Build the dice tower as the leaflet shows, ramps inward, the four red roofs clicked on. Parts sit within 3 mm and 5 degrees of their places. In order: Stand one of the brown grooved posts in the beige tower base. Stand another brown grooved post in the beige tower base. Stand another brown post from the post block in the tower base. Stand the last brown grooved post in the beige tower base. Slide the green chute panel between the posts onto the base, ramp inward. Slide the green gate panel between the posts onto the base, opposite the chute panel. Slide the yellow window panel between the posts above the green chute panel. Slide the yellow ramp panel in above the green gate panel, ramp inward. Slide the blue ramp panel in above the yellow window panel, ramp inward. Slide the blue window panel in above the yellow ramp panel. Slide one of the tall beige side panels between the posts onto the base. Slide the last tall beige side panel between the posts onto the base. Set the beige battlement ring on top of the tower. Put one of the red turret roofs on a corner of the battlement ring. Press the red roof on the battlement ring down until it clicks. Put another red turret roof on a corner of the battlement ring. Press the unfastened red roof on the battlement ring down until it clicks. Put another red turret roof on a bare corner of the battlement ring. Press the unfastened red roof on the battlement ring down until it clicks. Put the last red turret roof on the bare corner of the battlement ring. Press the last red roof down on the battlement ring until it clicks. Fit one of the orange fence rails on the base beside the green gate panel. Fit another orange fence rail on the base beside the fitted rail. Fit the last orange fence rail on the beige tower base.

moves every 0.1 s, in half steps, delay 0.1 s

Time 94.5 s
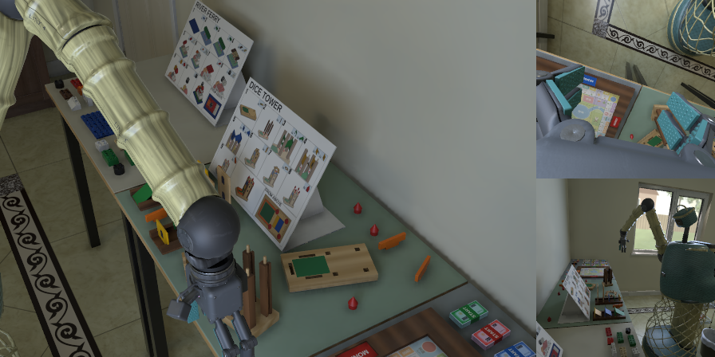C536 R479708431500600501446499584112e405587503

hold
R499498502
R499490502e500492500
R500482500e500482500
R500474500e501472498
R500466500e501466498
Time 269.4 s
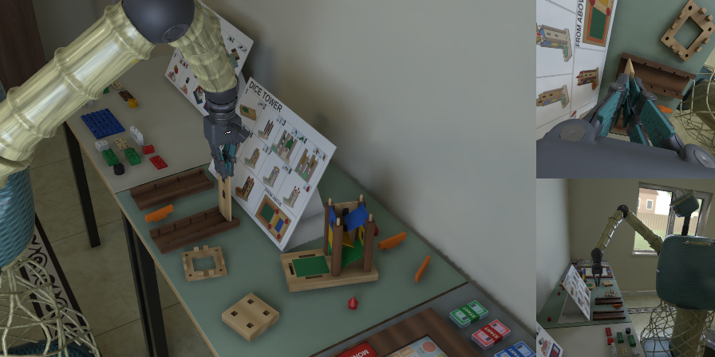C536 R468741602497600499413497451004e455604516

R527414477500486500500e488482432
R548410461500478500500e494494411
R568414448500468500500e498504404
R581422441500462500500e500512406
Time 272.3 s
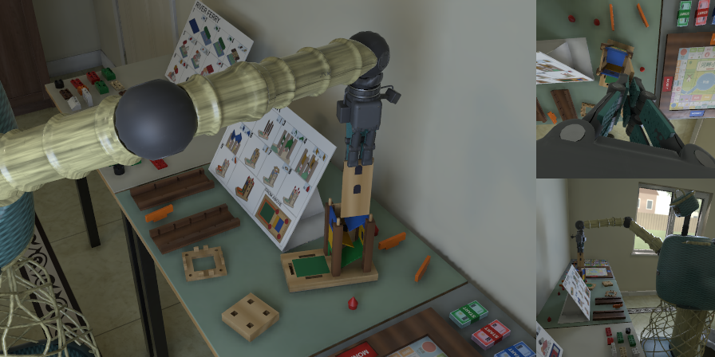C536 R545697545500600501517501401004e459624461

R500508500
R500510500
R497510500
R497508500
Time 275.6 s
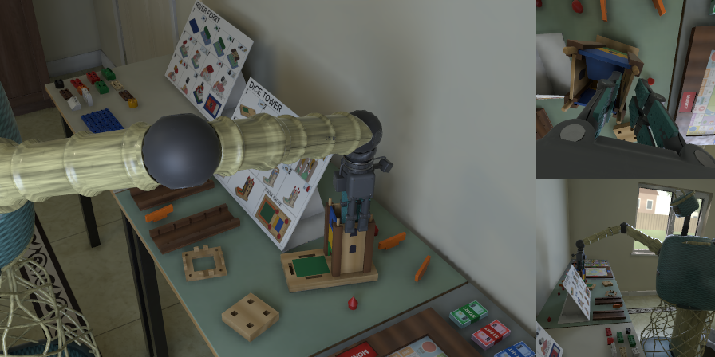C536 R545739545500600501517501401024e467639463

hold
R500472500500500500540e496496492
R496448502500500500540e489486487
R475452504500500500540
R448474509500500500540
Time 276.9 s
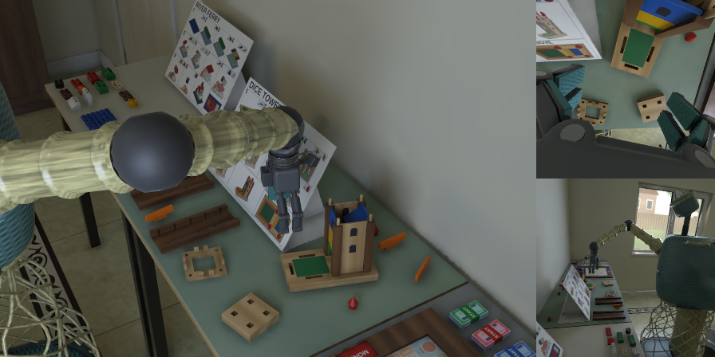C536 R503740551501600500519500402112e458632451

R391554516e506502509
R393556518499498502500e513506519
R398562517e519508529
R401568516502498501500e523512537
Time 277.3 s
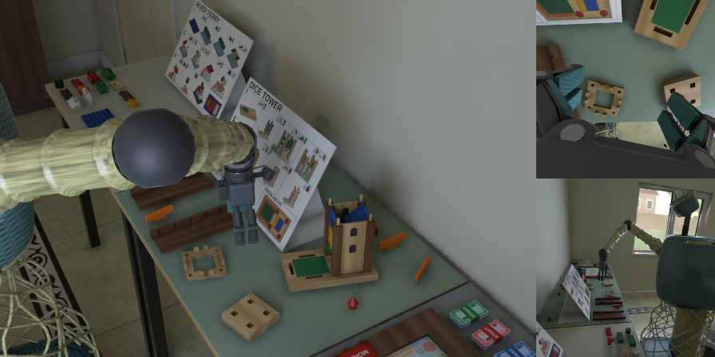C536 R479752555501600500520500402112e460631454

R409574515502498501500e528522543
R424576511e532530548
R452568507e529532539
R478552503e521528525
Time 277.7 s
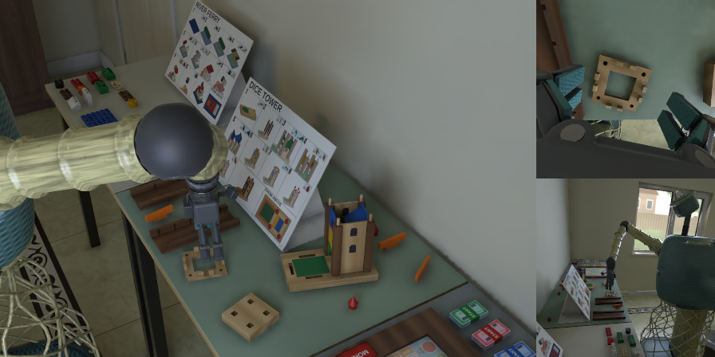C536 R459768558500600500521500402112e466636464

R493528500
R498508499
hold
hold
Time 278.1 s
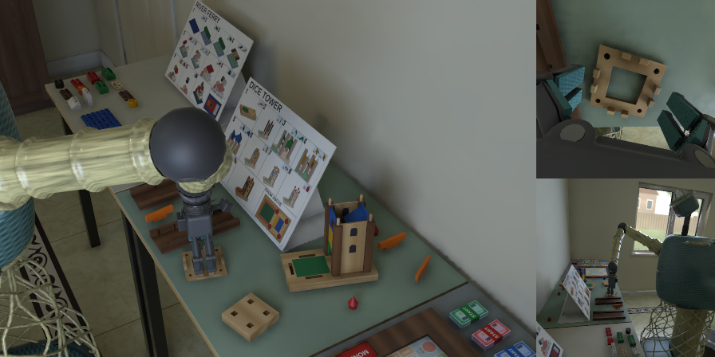C536 R456776558500600501521501402112e469639468

R502514501
R502528501
R500530503
R499524502
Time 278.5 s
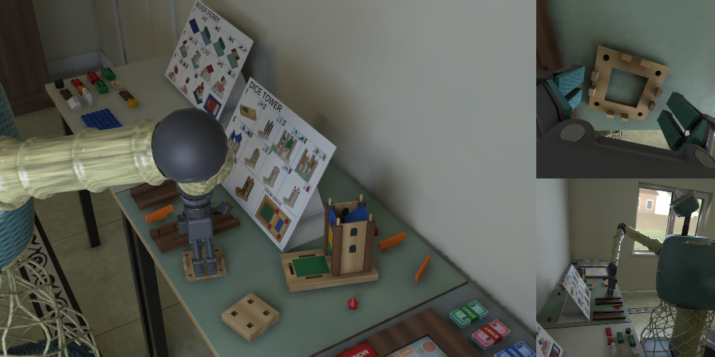C536 R456779558500600501521501402112e470641469

hold
R500502500
hold
hold
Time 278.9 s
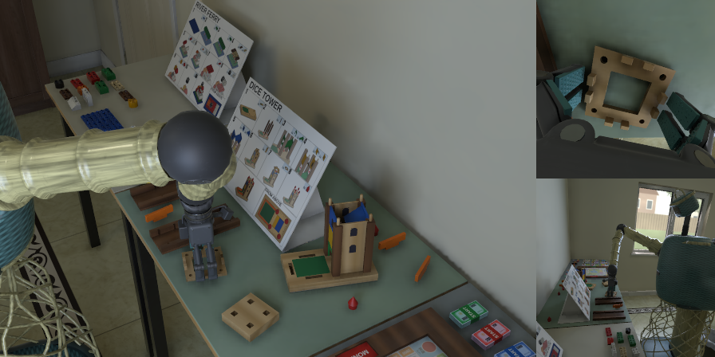C536 R456782558500600501521501402112e471643471

R499500502500498500460
R499500502500498500460e501506496
R500500500500500500460
R498500499500500500490
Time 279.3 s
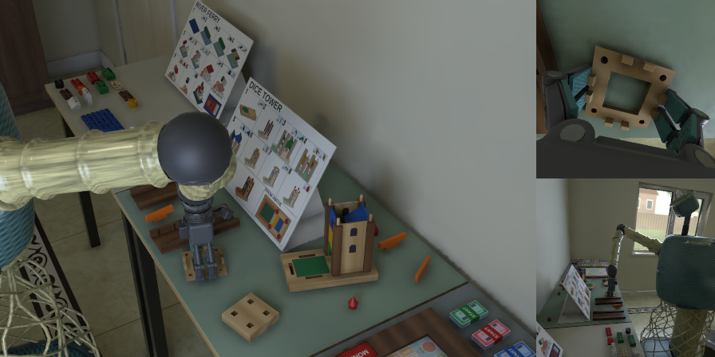C536 R456782558500600501522501402098e471643470

R500494500500500500490
R499470502500500500490
R502440501e479464475
R518416499e470456460
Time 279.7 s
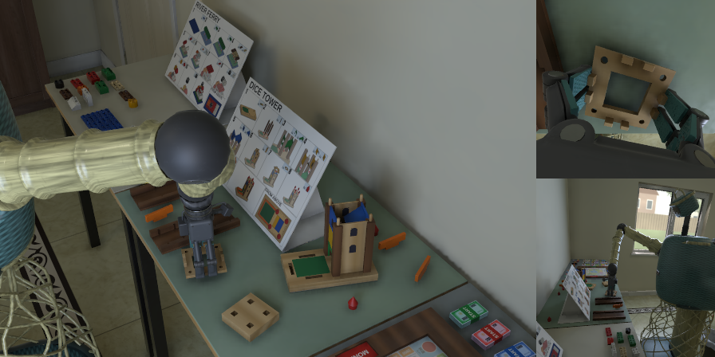C536 R456779558500600501522501402098e470642469

R538408498500502500500e465454457
R564412497e466462458
R582416496e470472463
R594422497e477480471
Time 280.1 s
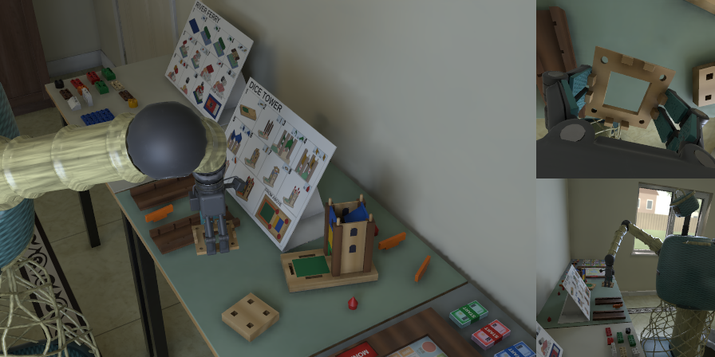C536 R467758558500600501521501402097e463632460

R600428496500502500500e484488478
R602434496e489492487
R604438494498502499500e495494496
R605442496e499496504
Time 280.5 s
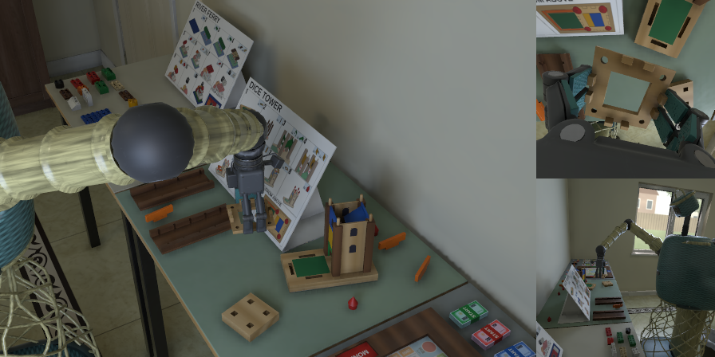C536 R489742556499600501520502402097e459629454

R610446496500502497500e504498511
R612452496e508500516
R612456496500502500500e514504525
R614462494e517508530
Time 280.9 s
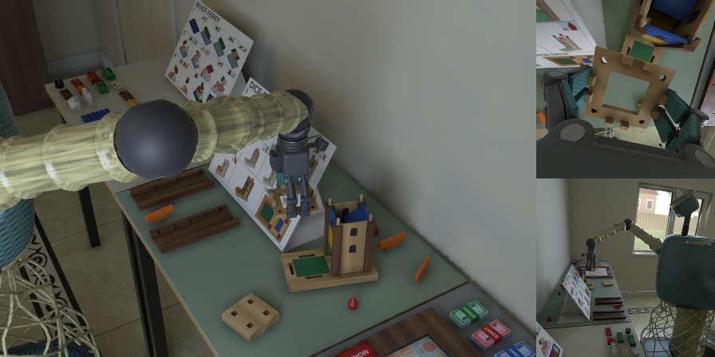C536 R514731555499600501519501402097e459629456

R614472494500502497500e522510538
R604490497e525516541
R587508497500502497500e526524539
R556528499
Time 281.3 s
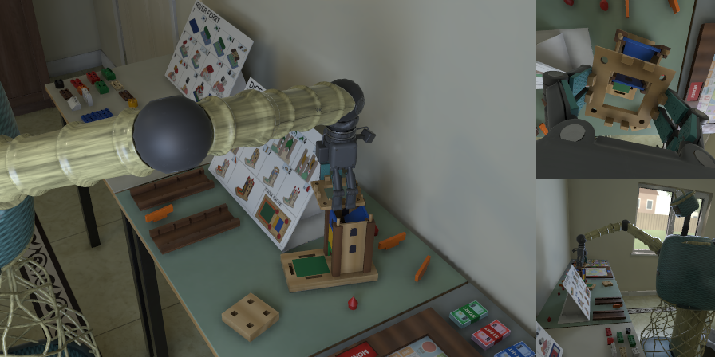C536 R538726554499600501518502402097e464632464

R524536501
R504526501
hold
R497500500
